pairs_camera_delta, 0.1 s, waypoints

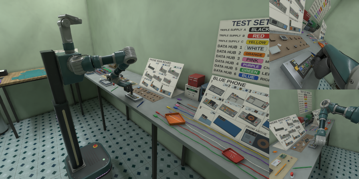R -27 35 1252, 42 90 15, 76 -25 -59, 0, tips 21 44 80, 18 47 124, 6 43 75, -10 40 66, -22 38 60. Base. Camera 565, -5 -92 -39

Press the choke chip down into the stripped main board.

position x=+0 y=+1 z=+0 rotation rx=+0.2 ry=-0.6 rz=+0.1 thumb thumb_x=+0 thumb_y=+0 thumb_z=+0 index index_x=-1 index_y=+2 index_z=+0 middle middle_x=+0 middle_y=+0 middle_z=+1 ring ring_x=+0 ring_y=+0 ring_z=+0 little little_x=+0 little_y=+0 little_z=+0 | base forward=+0 left=+0 turn_left=+0.0
